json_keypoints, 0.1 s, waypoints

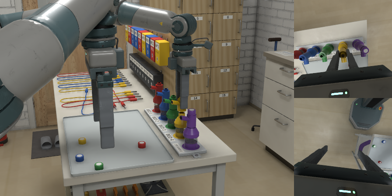R 445 -349 251, 0 0 -100, 0 100 0, 128. L 754 81 131, 0 0 -100, 3 -100 0, 29. Base. Camera 379 -1045 540, 21 93 -31, 97 -23 -1
{"right": {"points": [445.6, -348.6, 370.7, 445.3, -422.6, 250.7, 445.4, -274.6, 250.7]}, "left": {"points": [753.9, 80.9, 250.8, 755.0, 56.8, 130.8, 753.5, 105.5, 130.9]}, "base": [0.0, 0.0, 0.000]}

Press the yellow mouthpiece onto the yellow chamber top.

{"right": {"points": [445.7, -348.7, 370.6, 445.4, -422.7, 250.6, 445.6, -274.7, 250.5]}, "left": {"points": [754.4, 81.2, 238.8, 755.0, 71.2, 118.8, 754.4, 91.6, 118.8]}, "base": [-0.3, 0.2, 0.000]}
